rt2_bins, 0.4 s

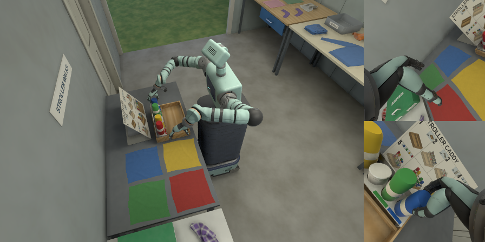R 518 -188 173, 0 0 -100, 98 19 0, 42, tips 12 10 104, 17 65 105, 3 65 105. L 414 378 397, 0 0 -100, -100 0 0, 81, tips 13 10 103, 18 -89 104, 3 -90 105. Base. Camera 499 1064 1356, -10 -63 -77, -97 23 -7

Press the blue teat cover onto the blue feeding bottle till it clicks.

0 128 128 125 128 128 128 169 128 128 128 128 128 128 128 128 128 128 128 128 128 128 128 0 128 128 128 128 128 128 128 128 128 128 128 128
